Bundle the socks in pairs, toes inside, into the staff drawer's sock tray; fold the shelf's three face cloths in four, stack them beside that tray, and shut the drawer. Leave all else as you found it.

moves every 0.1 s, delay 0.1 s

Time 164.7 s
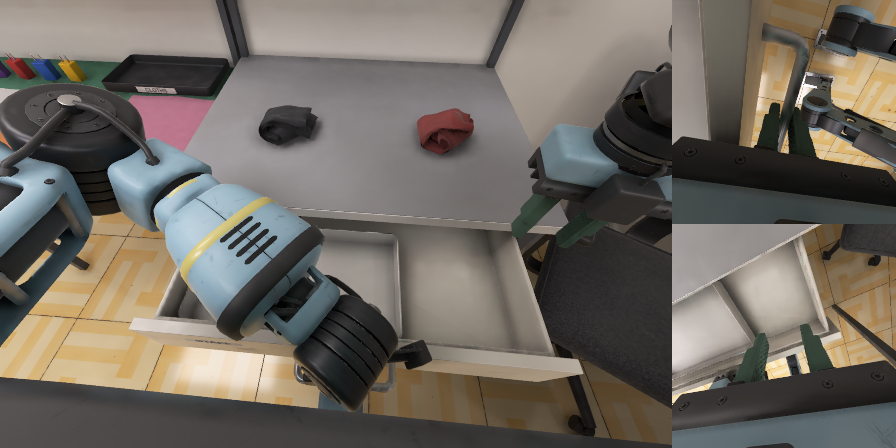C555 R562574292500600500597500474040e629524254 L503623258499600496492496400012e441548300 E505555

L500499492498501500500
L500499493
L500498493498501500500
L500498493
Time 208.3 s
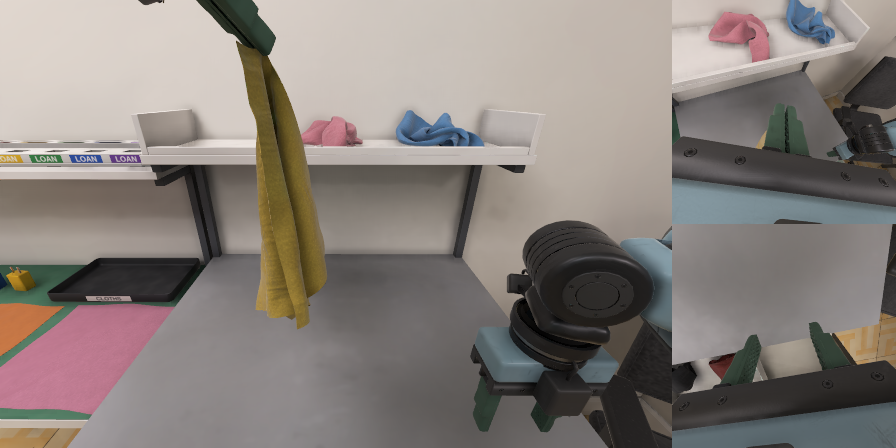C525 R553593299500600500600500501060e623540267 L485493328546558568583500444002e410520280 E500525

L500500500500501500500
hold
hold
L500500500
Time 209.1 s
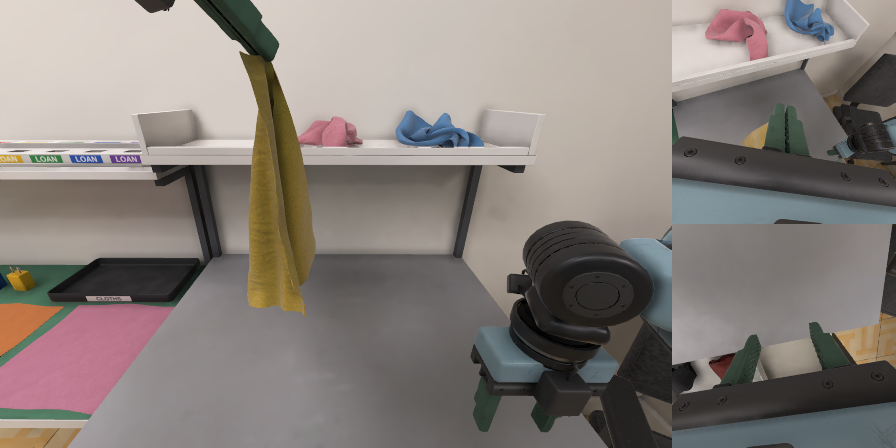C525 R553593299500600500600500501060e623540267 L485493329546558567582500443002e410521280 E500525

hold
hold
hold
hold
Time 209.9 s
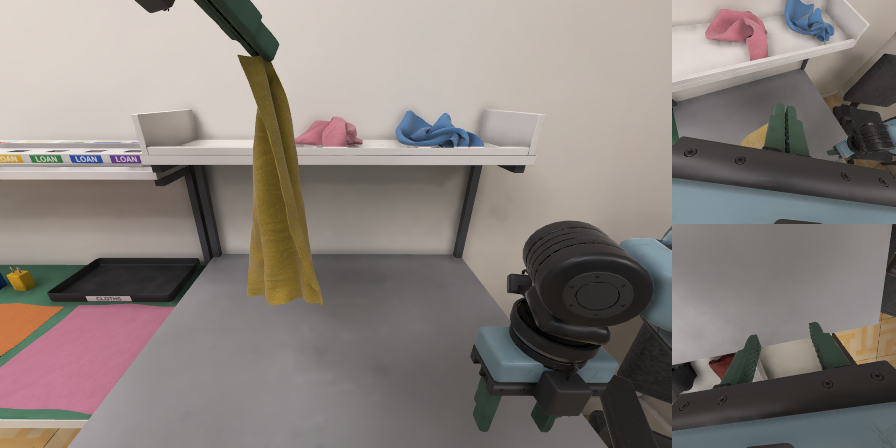C525 R553593299500600500600500501060e623540267 L485493329546558567582500443002e410521280 E500525

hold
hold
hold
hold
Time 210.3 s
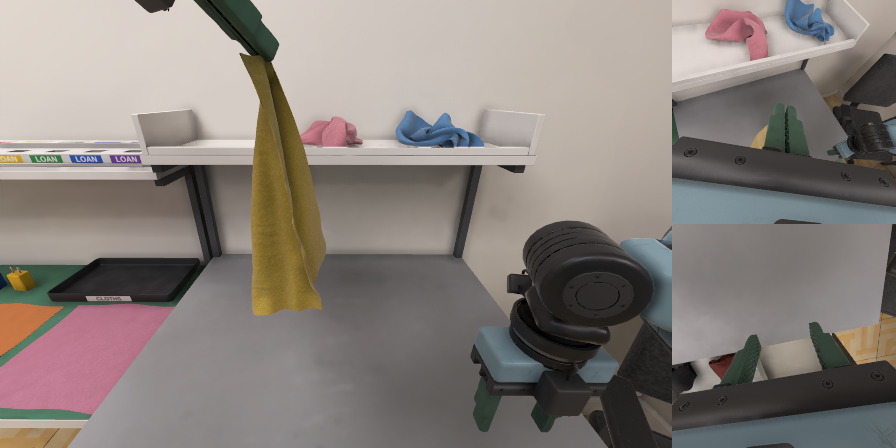C525 R553593299500600500600500501060e623540267 L485493329546558567582500443002e410521280 E500525

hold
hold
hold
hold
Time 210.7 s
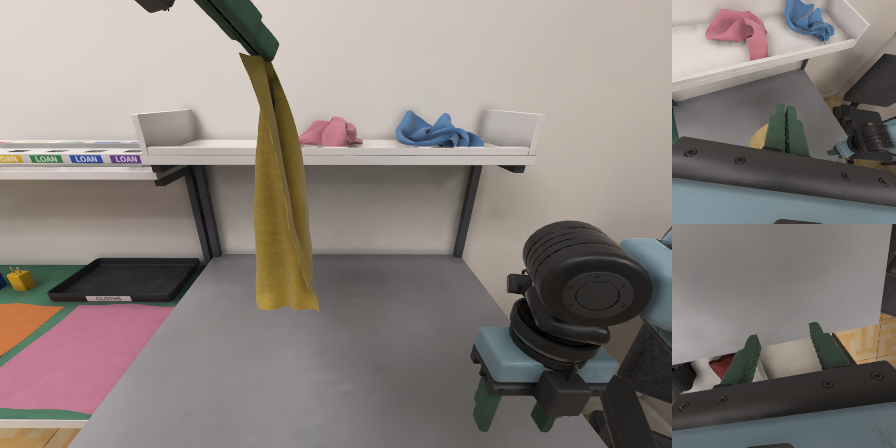C525 R553593299500600500600500501060e623540267 L485493329546558567582500443002e410521280 E500525

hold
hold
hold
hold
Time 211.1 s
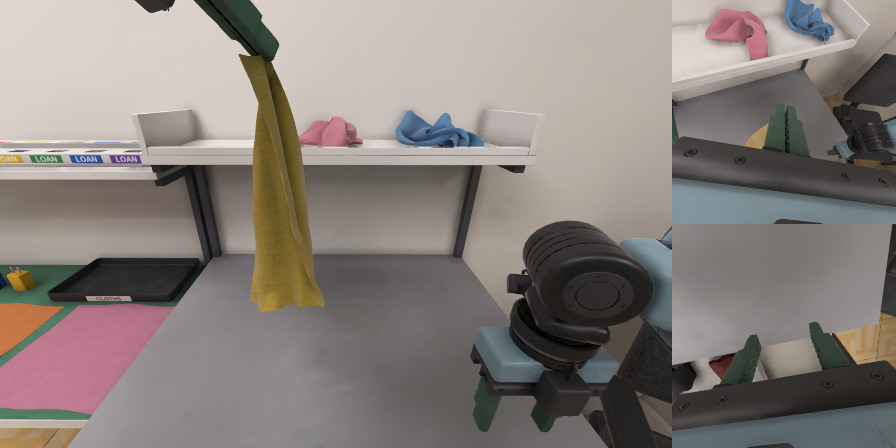C525 R553593299500600500600500501060e623540267 L485493329546558567582500443002e410521280 E500525

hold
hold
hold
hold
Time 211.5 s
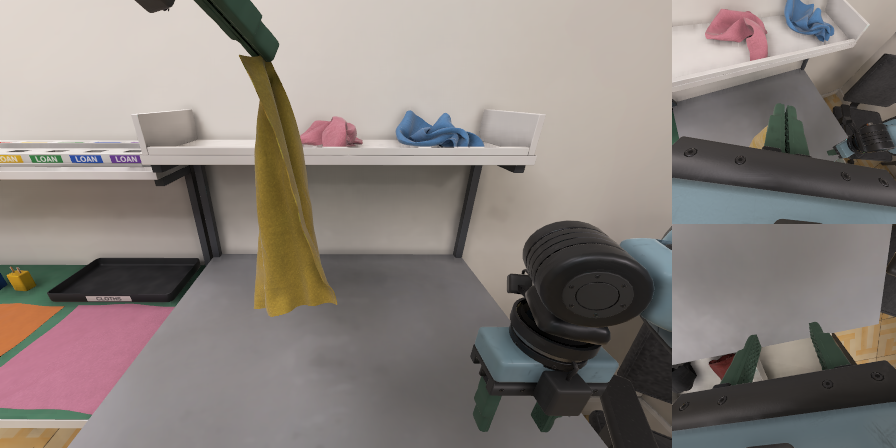C525 R553593299500600500600500501060e623540267 L485493329546558567582500443002e410521280 E500525

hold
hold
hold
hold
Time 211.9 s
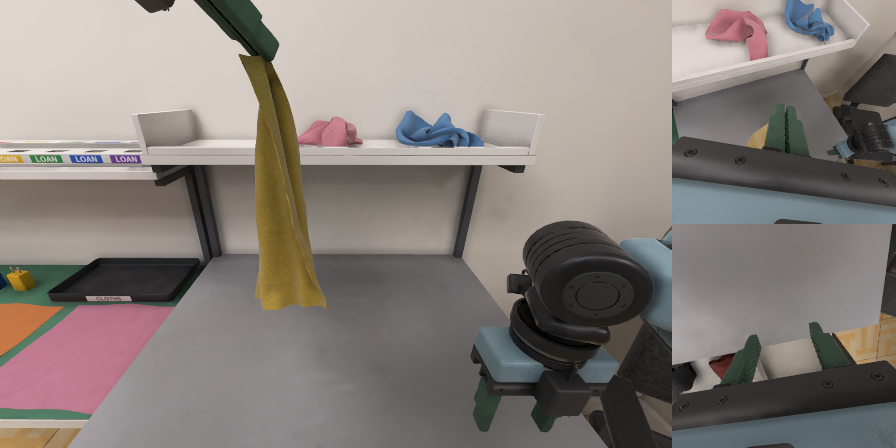C525 R553593299500600500600500501060e623540267 L485493329546558567582500443002e410521280 E500525

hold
R499498501500502502500
R498496502500505503500
R497495503500508505500
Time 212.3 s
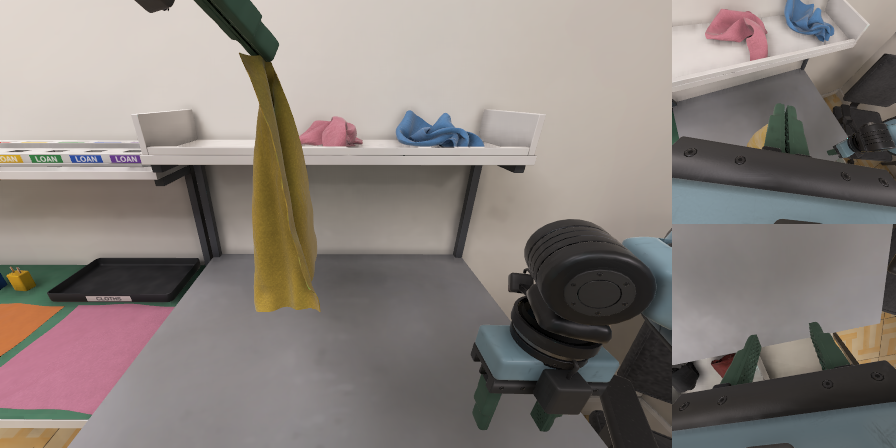C525 R552593299498600500600502499060e624540266 L485493329546558567582500443002e410521280 E500525

R496493504499511507500
R496492505499513508500
R495491506499513509500
R495491505499513509500
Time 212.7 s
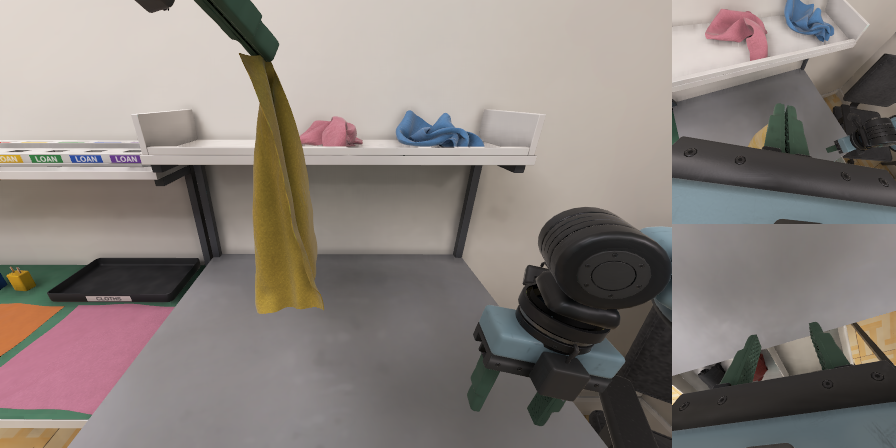C525 R551590301488599500598512482060e625541265 L485493329546558567582500443002e410521280 E500525

R495491506500514509500
R495491505500514509500
R494491505499513509500
R494491506499513509500e503499494
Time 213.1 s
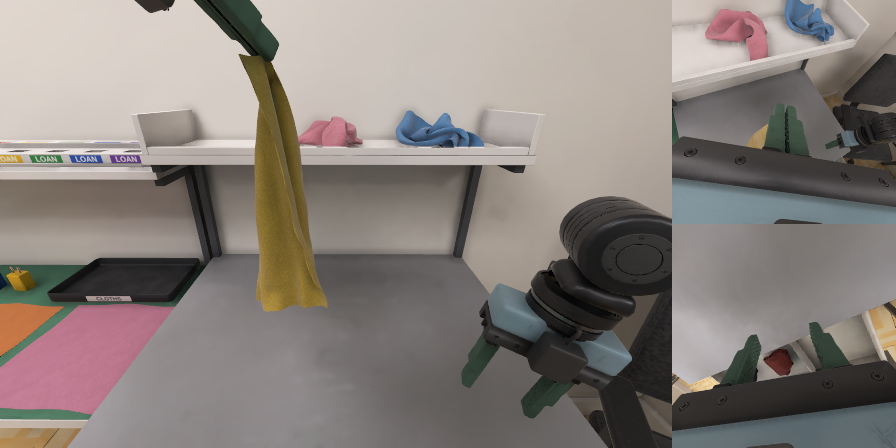C525 R548586303475597503590524463060e628542262 L485493329546558567582500443002e410521280 E500525

R494492506500514509500e505498493
R494492505500514509500
R494492505499513508500
R494492506499513509500
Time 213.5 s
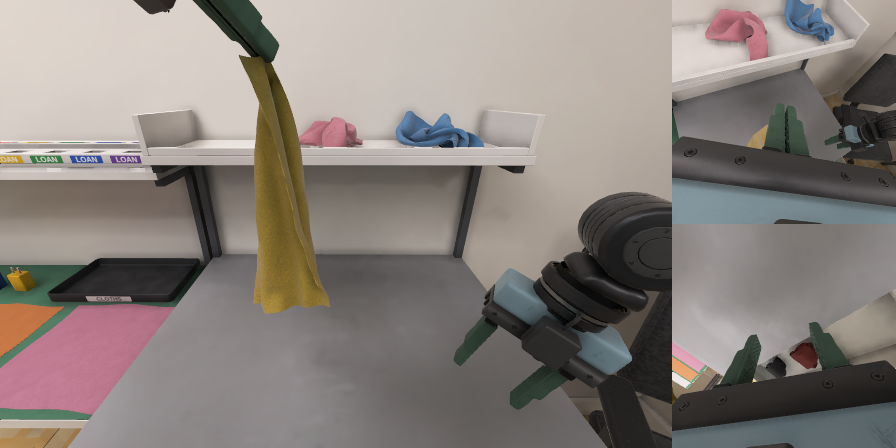C525 R546583306464593508576534445060e630542260 L485494329546558567582500443002e410521280 E500525

R494492506500514509500
R494493505500514509500
R494493505499513509500
R493493505496511510500
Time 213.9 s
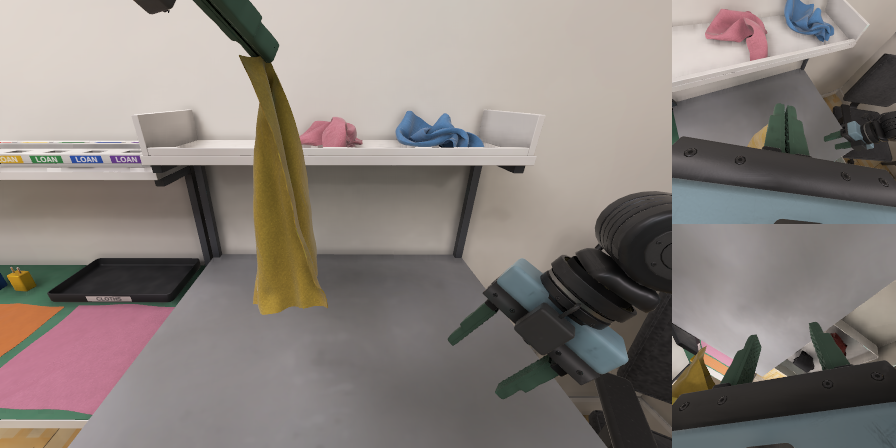C525 R543579308454588515558543431060e632543257 L485494329546558567582500443002e410521280 E500525

R493493504494510511497
R493494503493509512500
R493493503493508512500
R492493504493508512500
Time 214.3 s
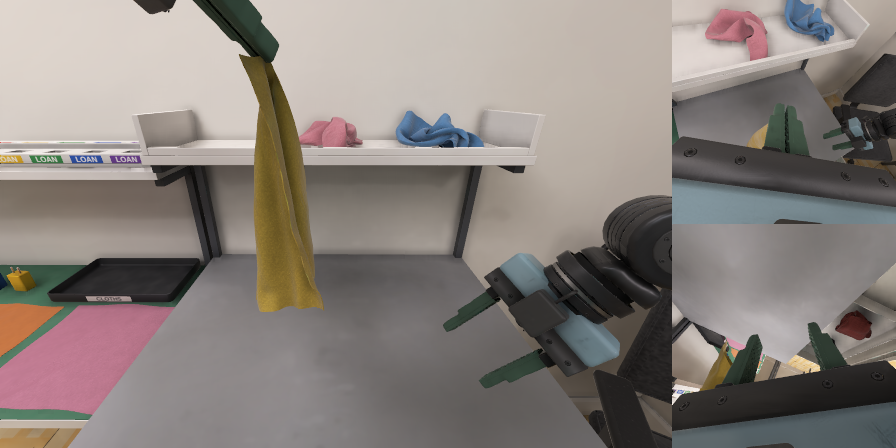C525 R540576310443580515540544420057e633545256 L485494329546558567582500443002e410521280 E500525

R492493504493509512500
R492494503493509512500
R492494503493508512497e502501497
R492493503493508512500
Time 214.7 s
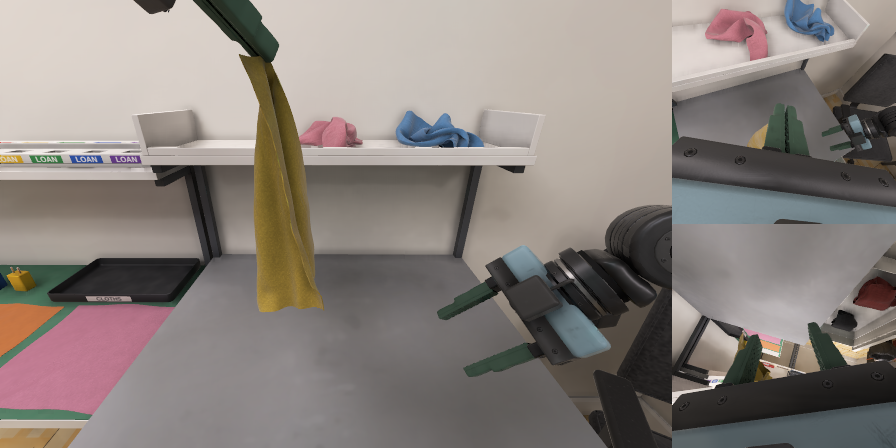C525 R536574311431571515522540411057e634547255 L485494329546558567582500443002e410521280 E500525

R492493504493509511500
R491494503492509511500
R491493503493508512500
R491494503493508512500
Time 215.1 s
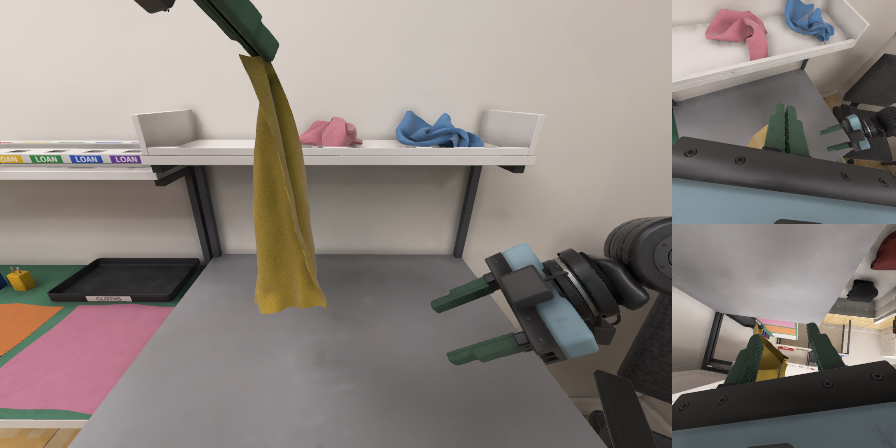C525 R533570313422561517504531405054e634548254 L485494329546558567582500443002e410521280 E500525

R492494504493509512500
R491494504493509512497
R491494503493508512500
R491494503493508512500
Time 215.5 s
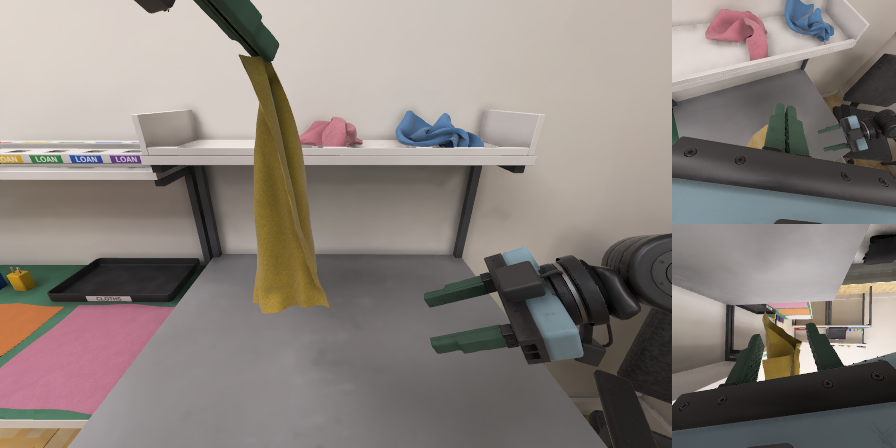C525 R529568314415548522486520403051e635550253 L485493329546558567582500443002e410521280 E500525

R491495504493509512500
R492496503493508511500
R493496503494507509500
R494497502496506508500
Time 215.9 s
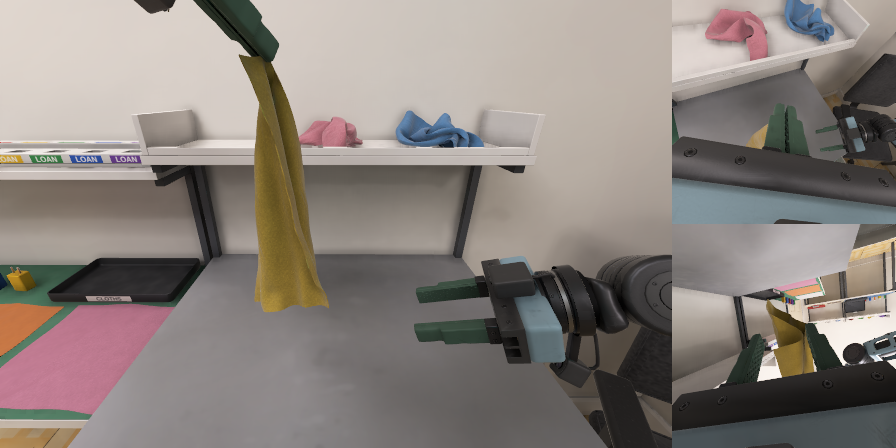C525 R525566315411536528473506404051e635552253 L485494329546558567582500443002e410521280 E500525

R495497501497504506500
R498499501498502503500
hold
hold
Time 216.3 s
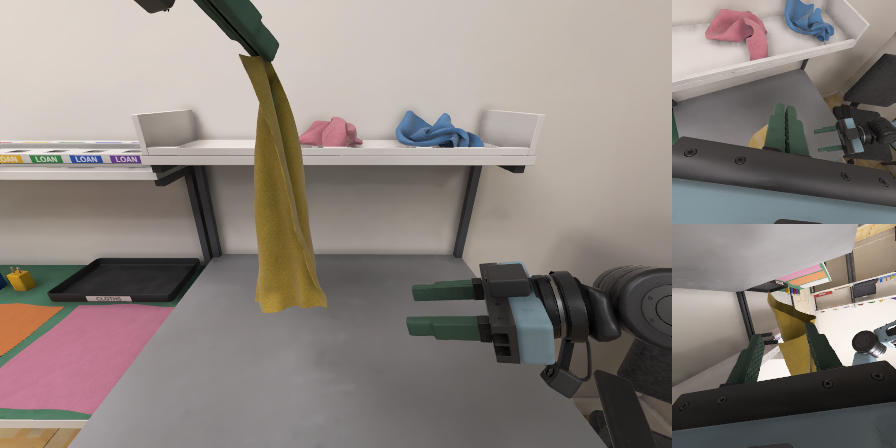C525 R524565316410531531467500405051e635552253 L485494329546558567582500443002e410521280 E500525

hold
hold
hold
hold
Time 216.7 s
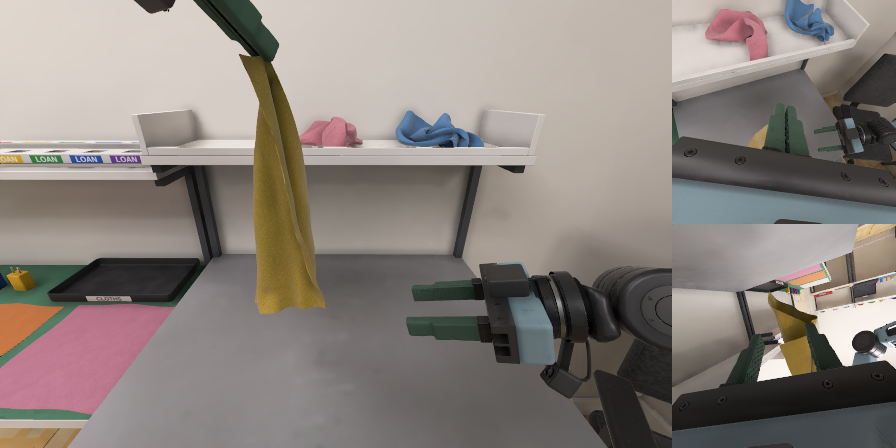C525 R524565316410531531467500405051e635552253 L485494329546558567582500443002e410521280 E500525

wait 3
R495496499500499501497
R489492497500497502493
R484489496501495503500
R480488496501494504496
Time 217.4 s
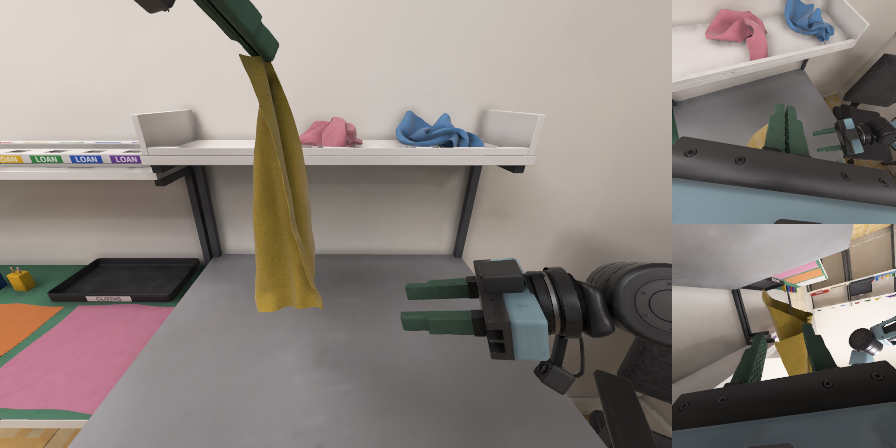C525 R521563315409530528470500405044e634552254 L485494329546558567582500443002e410521280 E500525

R476487496501494504500
R474488495501493505496e486502518
R474491495502493505500
R474495496502493505500
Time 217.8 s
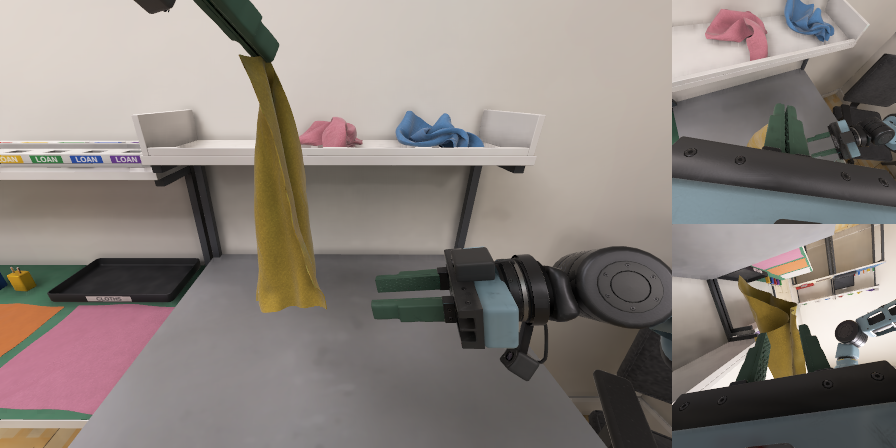C525 R510558313405523520480499402036e629554261 L485494329546558567582500443002e410521280 E500525

R473498498
R473501500500498501500
R475502502
R478504504500500500497
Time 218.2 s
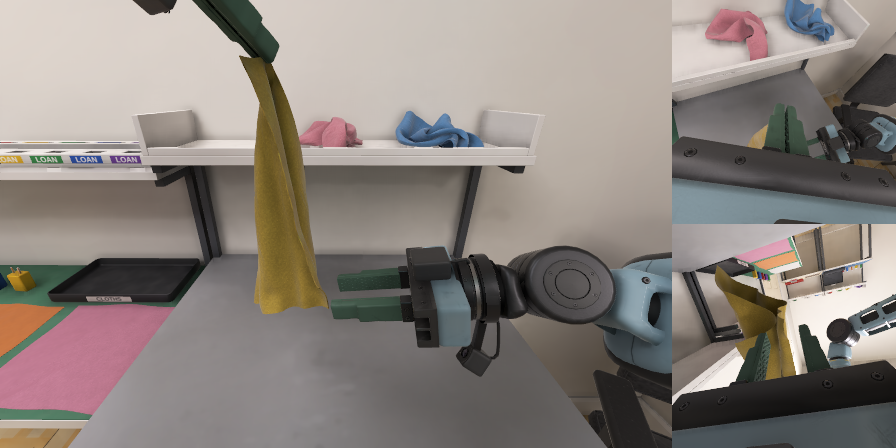C525 R499557313403519514486500401036e622555269 L485494329546558567582500443002e410521280 E500525

R482505505500501500497
R487505504
R493503502
hold
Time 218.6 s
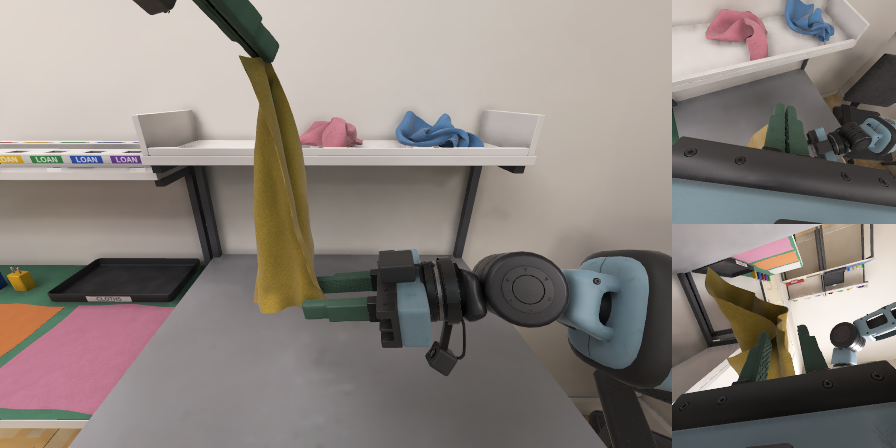C525 R492559314403520515485500401033e616554274 L485494329546558567582500443002e410521280 E500525

hold
hold
hold
hold
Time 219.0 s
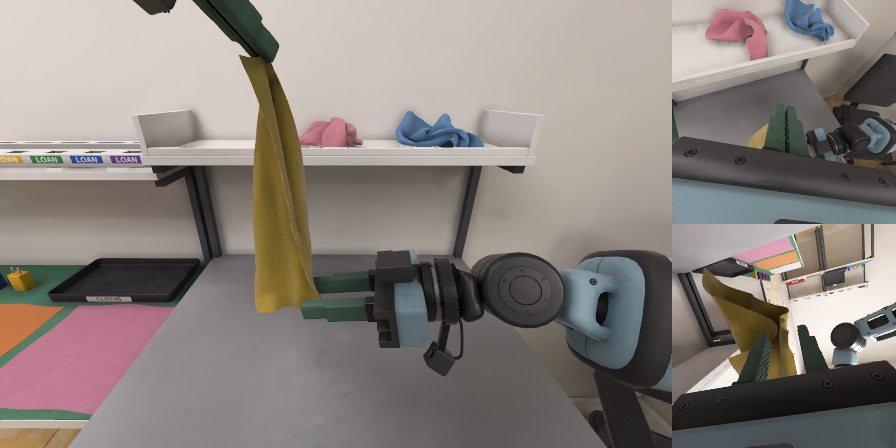C525 R492559314403520515485500401033e616554275 L485494329546558567582500443002e410521280 E500525

hold
hold
hold
hold
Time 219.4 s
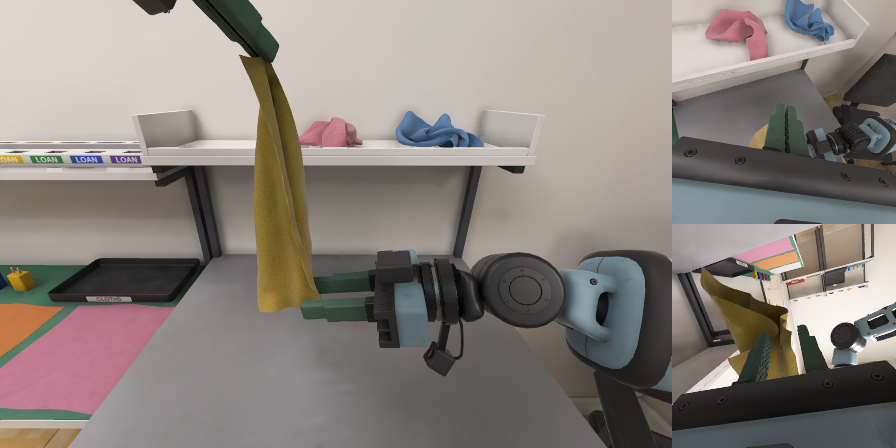C525 R492559314403520515485500401033e616554275 L485494329546558567582500443002e410521280 E500525

hold
R500500500500500500492
hold
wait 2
R500500500500500500484
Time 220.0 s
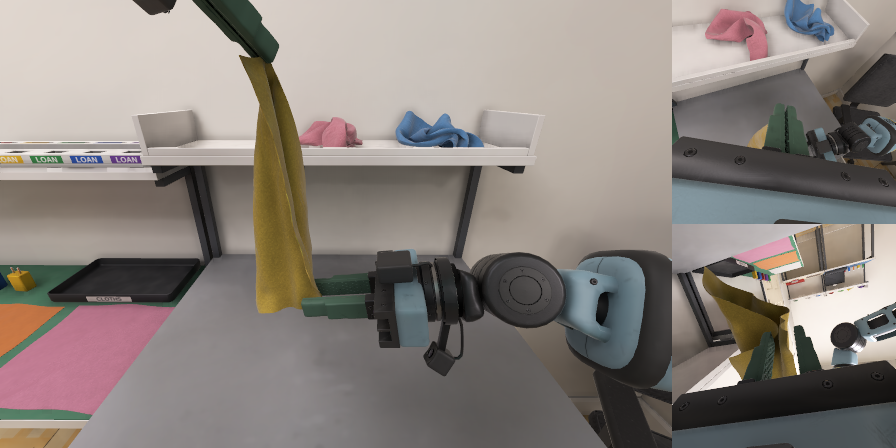C525 R492559314403520515485500401025e616554275 L485494329546558567582500443002e410521280 E500525

hold
hold
hold
R500500500500500500495
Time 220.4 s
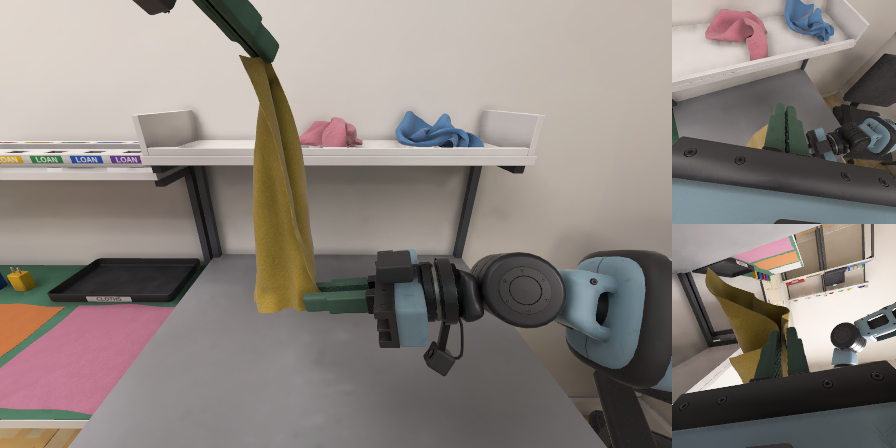C525 R492559314403520515485500401009e616554275 L485494329546558567582500443002e410521280 E500525

hold
hold
hold
hold
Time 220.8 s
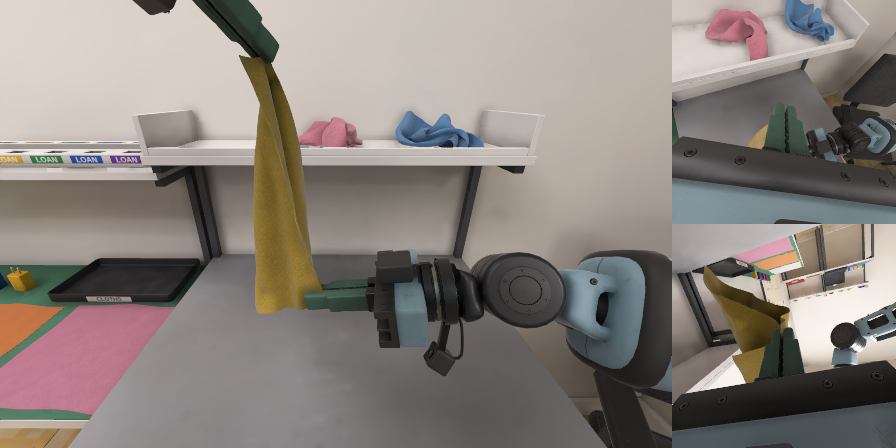C525 R492559314403520515485500401002e616554275 L485494329546558567582500443002e410521280 E500525

hold
hold
hold
hold
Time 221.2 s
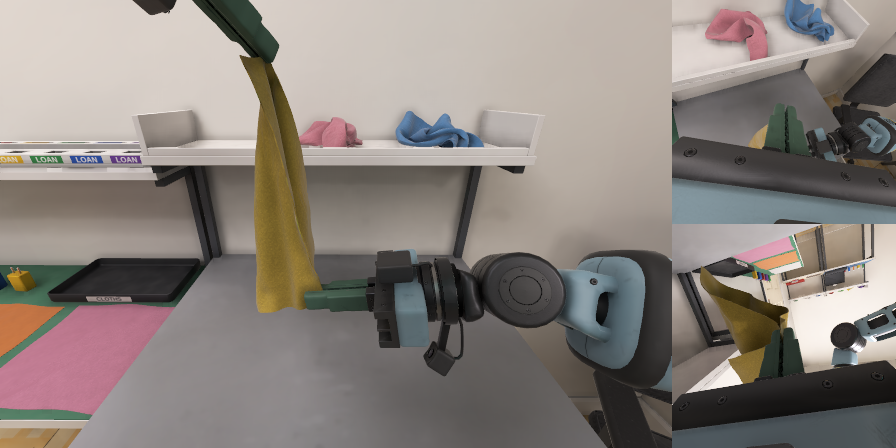C525 R492559314403520515485500401002e616554275 L485494329546558567582500443002e410521280 E500525

hold
hold
hold
hold
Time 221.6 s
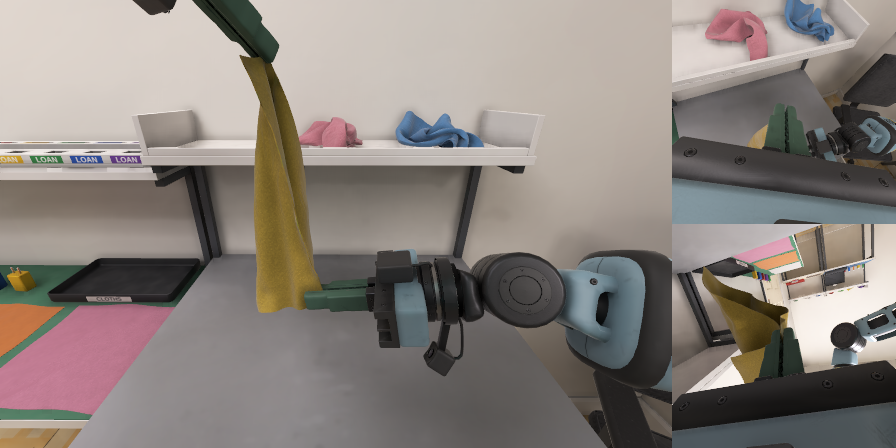C525 R492559314403520515485500401002e616554275 L485494329546558567582500443002e410521280 E500525

hold
hold
hold
hold
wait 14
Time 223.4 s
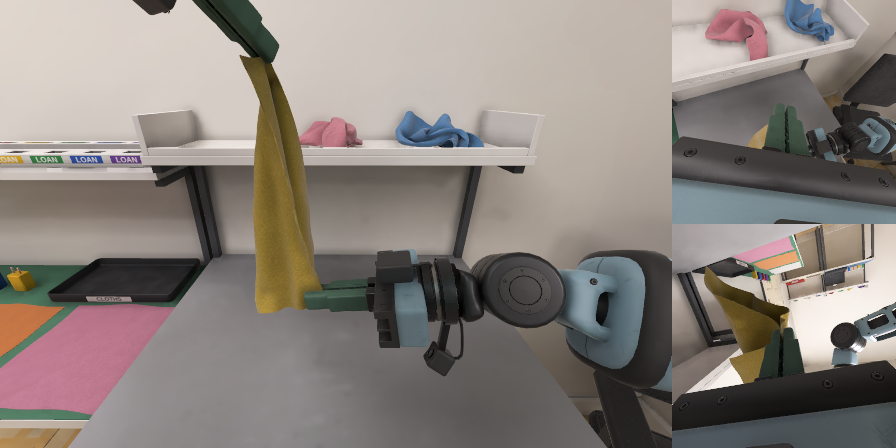C525 R492559314403520515485500401002e616554275 L485494329546558567582500443002e410521280 E500525

hold
hold
hold
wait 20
R505499500500499497500 L498502499498502501500
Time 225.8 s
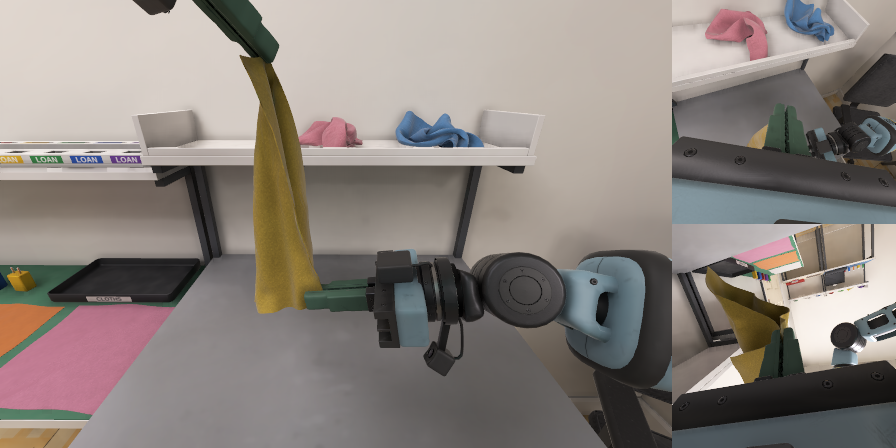C525 R492559314403520515485500401002e616554275 L485494329546558567582500443002e410521280 E500525

R510499500500499494500 L496504497497505503500
R516498500500498491500 L493507496496508504500
R519498500500497488500 L491509495495510505500
R521495500501497486500 L490511495493512506500
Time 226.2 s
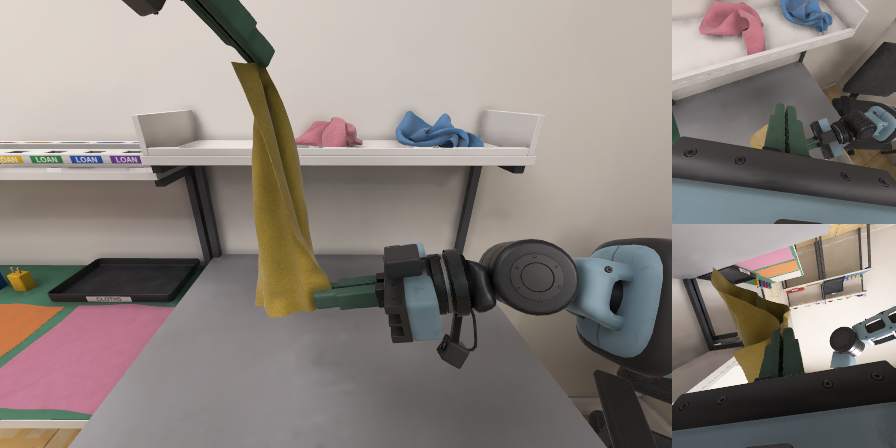C525 R496559314405527513487501401002e618551273 L483495328548562562578501438002e409522280 E500525

R523494500501497485500e505475493 L490513493493513507500
R524494500500497484500e503475494 L491514493493513507500
R523493499500497484500 L491514493493513507500
R522492499499498484500 L492515493493513508500e497499498
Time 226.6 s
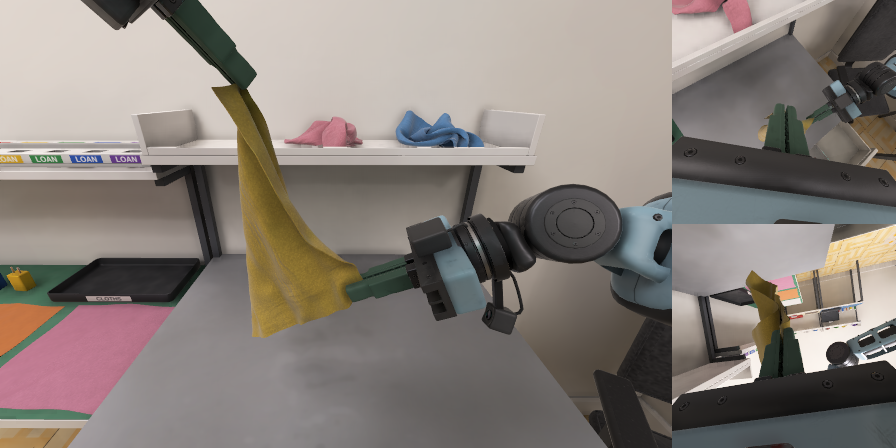C525 R505556314412547509492505400002e620542270 L479501325552572546565501424002e408524281 E500525

R522491499499499483500 L492516493493512509500e495494495
R522488499498499483500 L491516492494512510500e494493494
R522486499498499483500 L491517492495512510500e495494495
R522485499498499483500 L491518493495512510500e496496496
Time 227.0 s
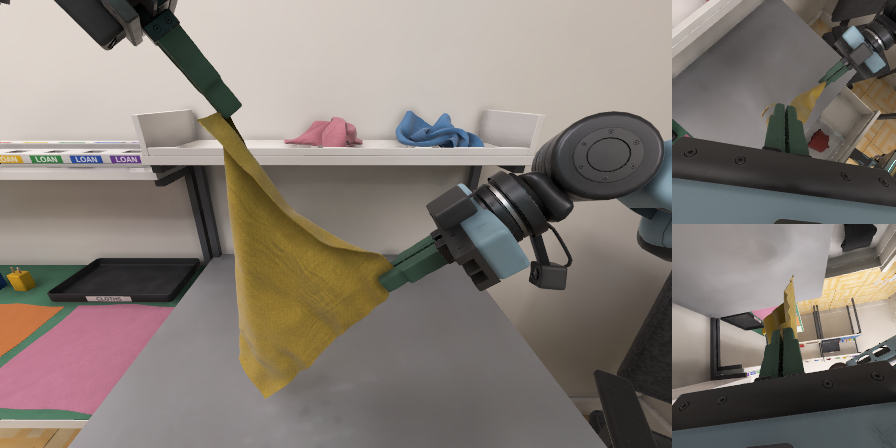C525 R515552314426567507495505400002e619532269 L476508322549582529550501413002e407522279 E500525

R521485499498499483500 L492519493495511511500e499494497
R519484499498499484500 L494519492495511511500e501497499
R517484498498499484500 L495520493495512511500e503497500
R514484499498500484500e483482504 L496521494496512511500e502496499
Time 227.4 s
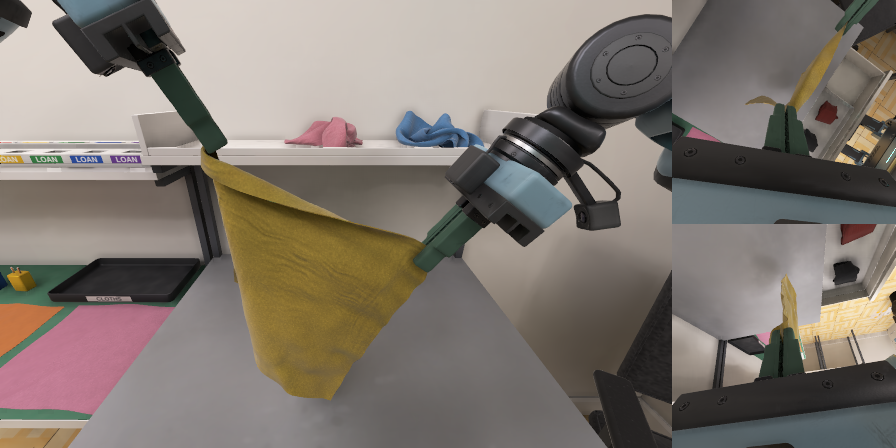C525 R524546314445583504498503400002e615523268 L472516319539591515535501406002e406520278 E500525

R512484500498500484500e481487507 L497522494497511511500e501495498
R511484500499499485500 L497523493498511511500e500496498
R510485500499499486500 L498524493498512512500e502499500
R508486500499499487500 L498523494499511511500e503498501
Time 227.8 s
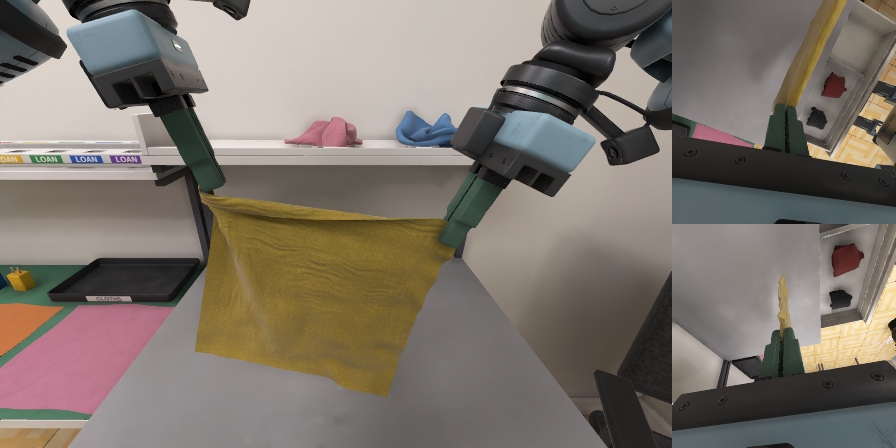C525 R530539314465594501499501400002e607516270 L471525316525597505518501402002e406518277 E500525

R507488500499500488500 L498521495499510510500e502495499
R505490500499500490500 L498517497499508508500
R504492500500500492500 L498513498499505506500
L498508499499503504500
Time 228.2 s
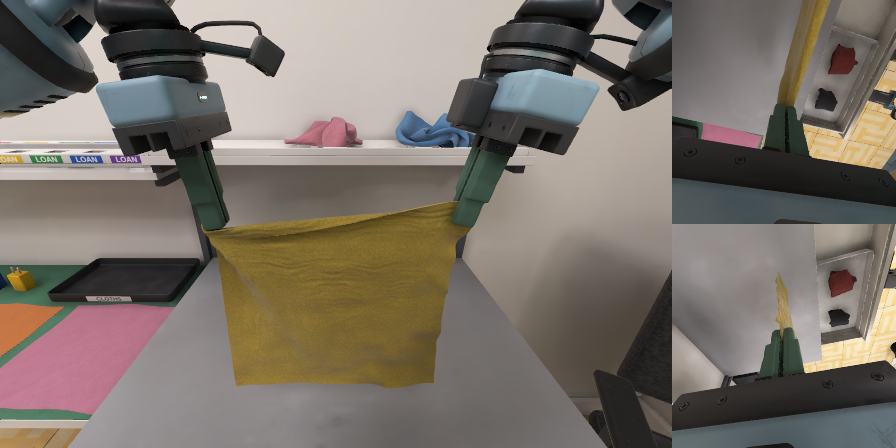C525 R532533313481598500500500400002e600509271 L471534314512599501503500400002e407518277 E500525

hold
R503500500
hold
hold
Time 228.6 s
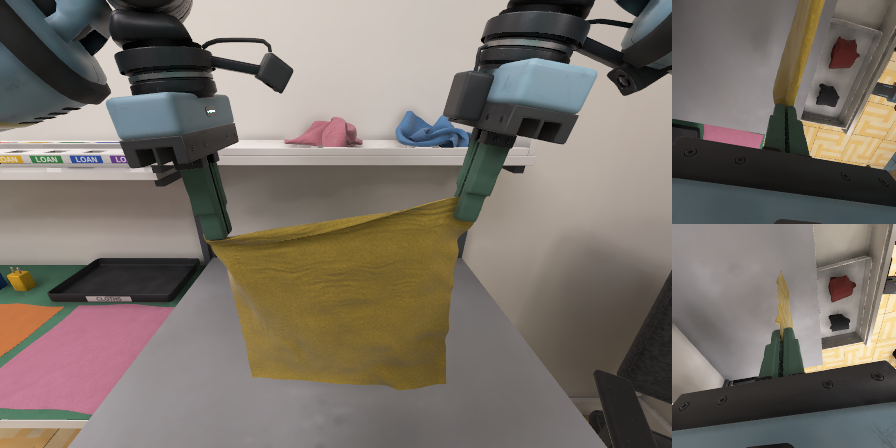C525 R532532313485599500500500400002e598508271 L471536313510600499500499400002e408519278 E500525

hold
hold
hold
hold
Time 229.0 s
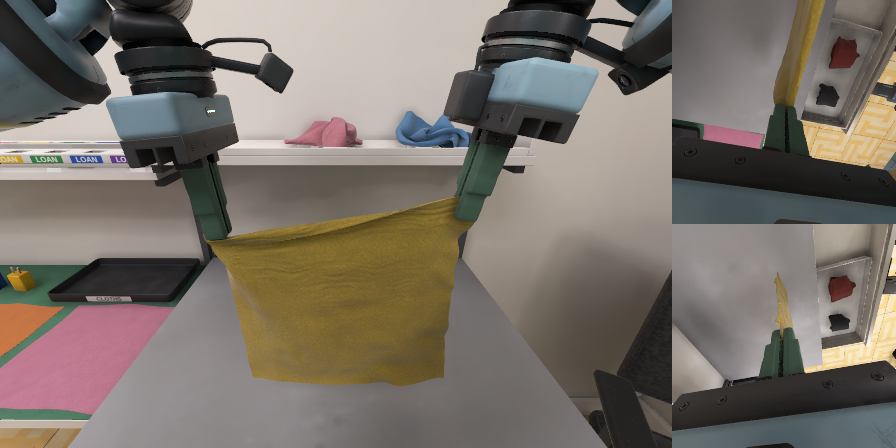C525 R532532313485599500500500400002e598508271 L471536313510600499500499400002e408519278 E500525

hold
hold
hold
hold
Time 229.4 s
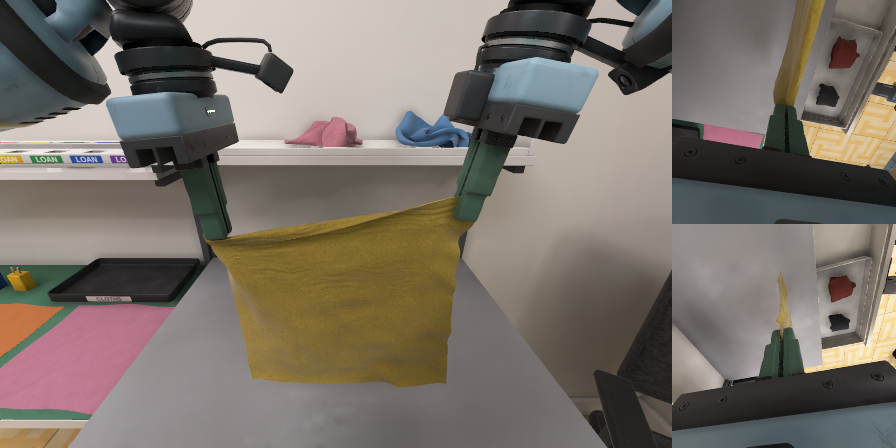C525 R532532313485599500500500400002e598508271 L471536313510600499500499400002e408519278 E500525

hold
hold
hold
hold
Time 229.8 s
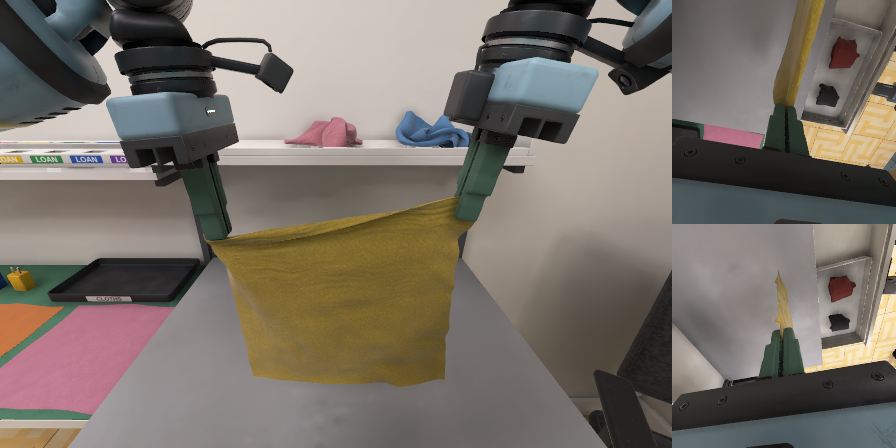C525 R532532313485599500500500400002e598508271 L471536313510600499500499400002e408519278 E500525

R502502501 L498500501
R501504502 L499501501
R500505502 L499501501
R500505501 L499500501
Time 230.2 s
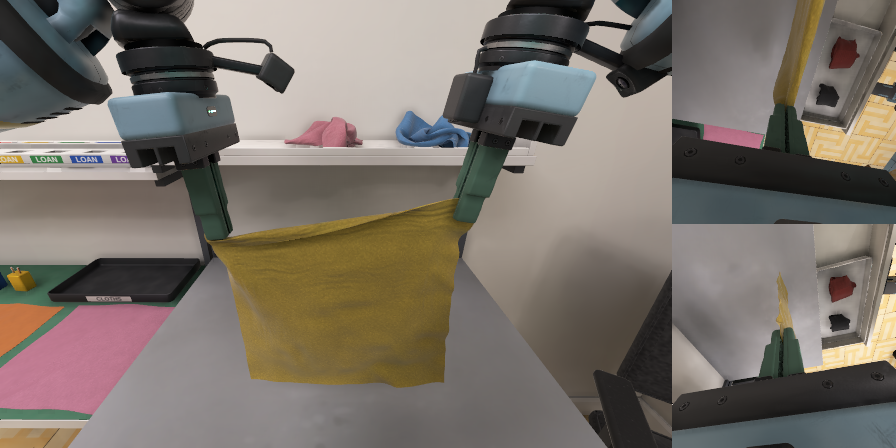C525 R532533314485599500500500400002e598508271 L471536313510600499500499400002e408519278 E500525

hold
hold
L499500501
hold
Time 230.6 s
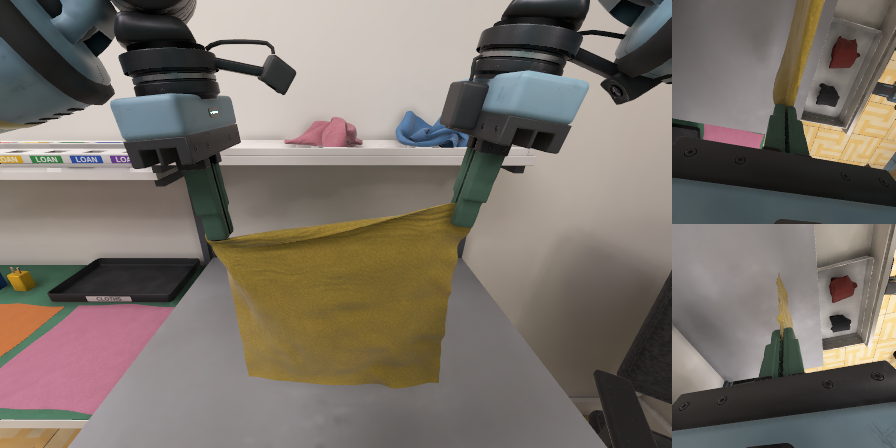C525 R532534314485599500500500400002e598509271 L472536314509600499500499400002e408518278 E500525

hold
hold
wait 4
E500509
E500530
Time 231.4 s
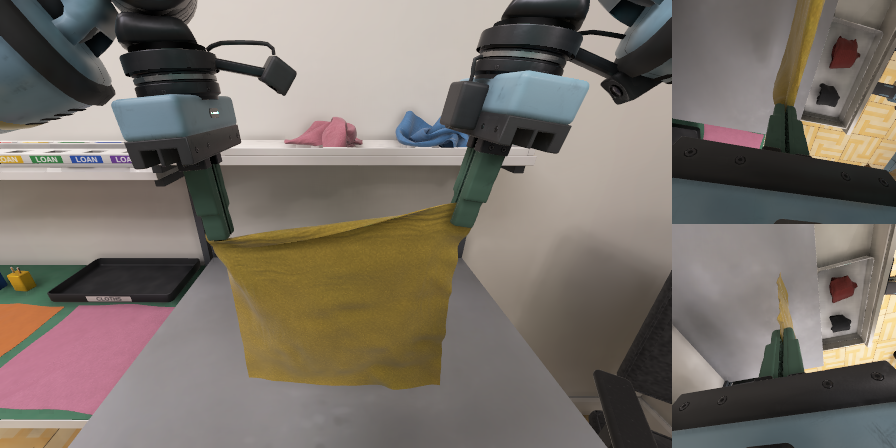C525 R532534314485599500500500400002e598509271 L472536314509600499500499400002e408518278 E500525

E500554
E500567
E500557
hold
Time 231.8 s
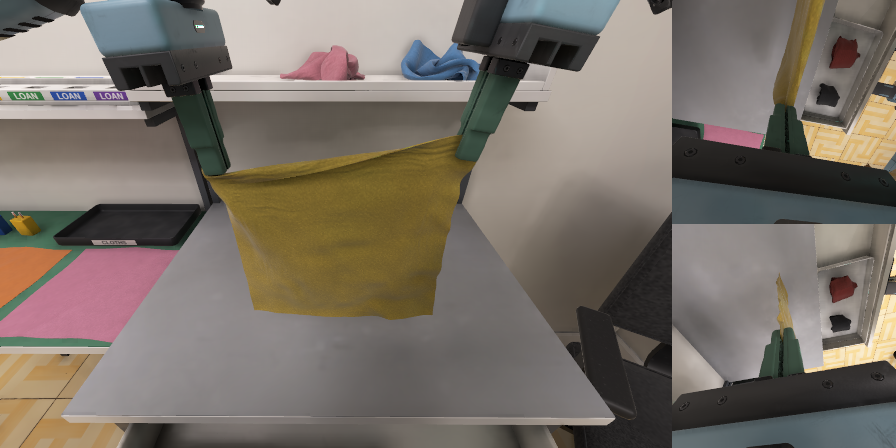C537 R532529314485599500500500400002e598504272 L472531314509600499500499400002e408513279 E500537

hold
hold
hold
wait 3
R500502492 L499500492501499501500
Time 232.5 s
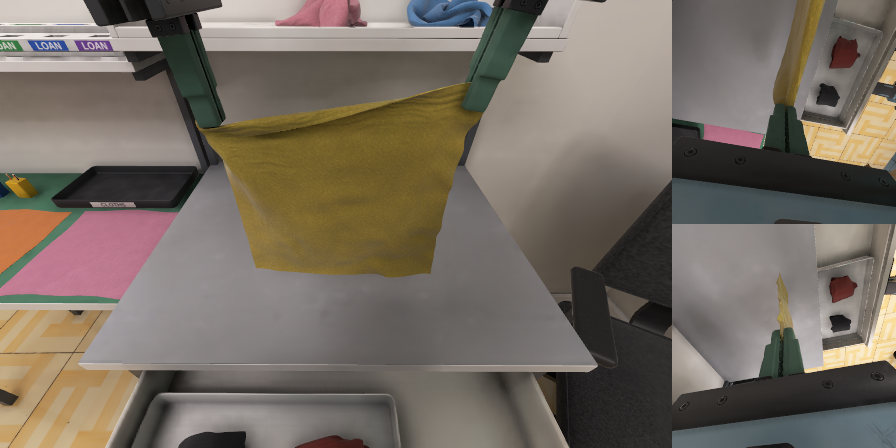C542 R532527315485599500500500400002e598502272 L472529315509600499500499400002e408511279 E500542

R500503482 L499500482
R500504474 L500500474
R499506471 L500502471
R498510472 L500505472e488498493
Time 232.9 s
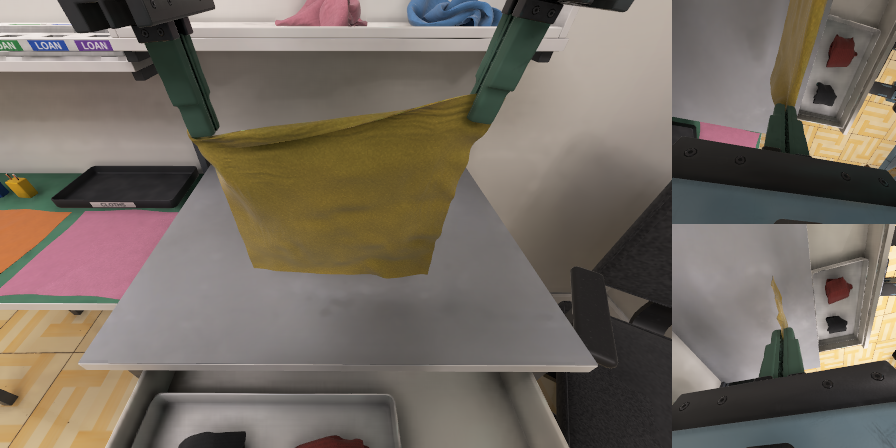C542 R532528308485599500500500400002e602502270 L472530308508600500500500400002e406511278 E500542

R498512475 L500508475
R499513481 L500509481
R499515487 L501510488
R499517496 L501513496
